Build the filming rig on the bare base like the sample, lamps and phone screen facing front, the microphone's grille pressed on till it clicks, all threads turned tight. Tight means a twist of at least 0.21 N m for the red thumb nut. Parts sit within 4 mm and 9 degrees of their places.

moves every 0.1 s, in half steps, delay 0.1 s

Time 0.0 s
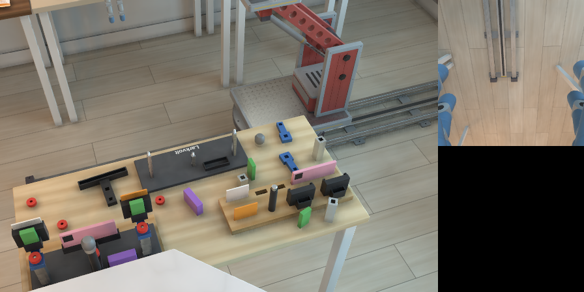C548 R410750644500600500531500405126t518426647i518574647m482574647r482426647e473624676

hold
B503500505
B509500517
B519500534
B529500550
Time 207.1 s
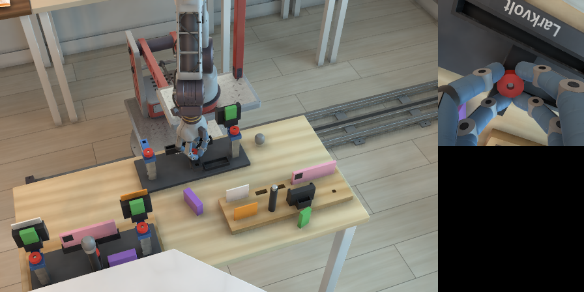C548 R480806524500600500584500555008t518487646i518511646m482507646r482493646e481671586

R500500500500618500500t500510496i500486494m500485493r500514493
R499500502500618500500t500507497i500491496m500490495r500510495
R500500503500618500500i500490496m500489495r500511495
R500500503500618500500t499508497i500489495m500488494r500512494
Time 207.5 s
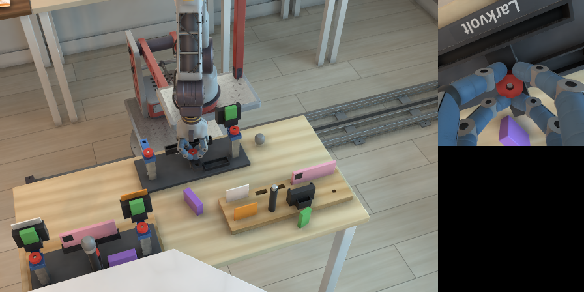C548 R480806524500600500597500477005t519489646i518509646m482506646r482493646e481671586

R500500503500618500500i500487494m500486493r500514493
R500498503500618500500t499509497
R502498501500618500500
R502498501500618500500i500488495
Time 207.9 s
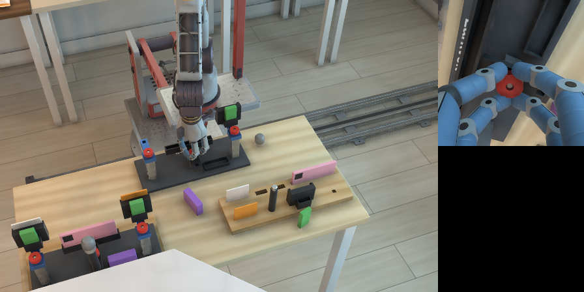C548 R480806524500600500550500413003t519489646i518509646m482506646r482493646e481671586

R503500502498616499500
R503498502498606499500
R504498501500594500500
R503498500500586500500
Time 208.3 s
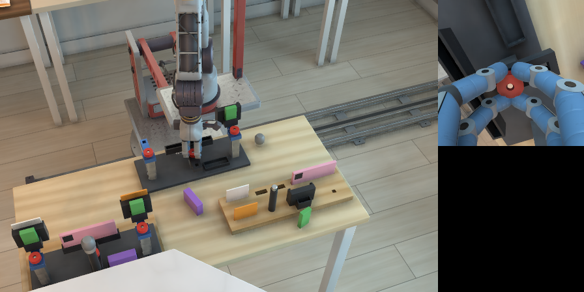C548 R480806525500600500479500402003t519490646i518508646m482507646r482494646e481671586

R503498500500582500500
R503498500498564499500
R500500500500482500500
hold
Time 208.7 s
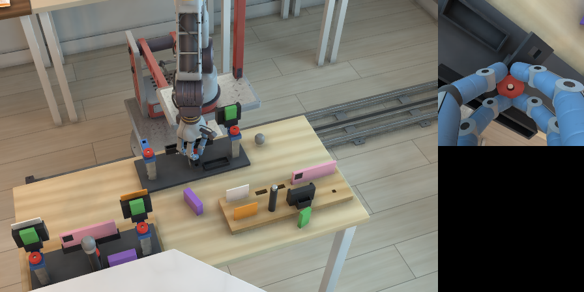C548 R480806525500600500449500414002t519490646i518508645m482507646r482495646e481671586

hold
hold
R501500498500498500500
R503500500500508500500
R503498500500538500500
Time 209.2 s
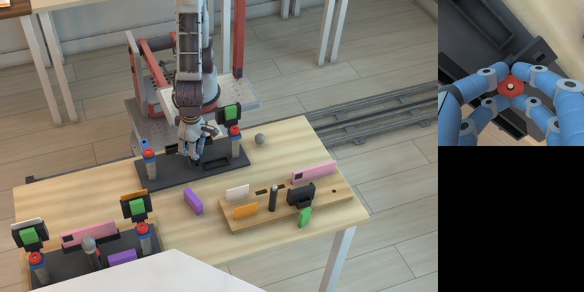C548 R480806525500600500458500409002t519491646i518509646m482506646r482494646e481671586

R504498498498568499500
R504498498498582499500
R504498498500576500500t500508496i500488495m500484493r500513494
R504498498500548500500
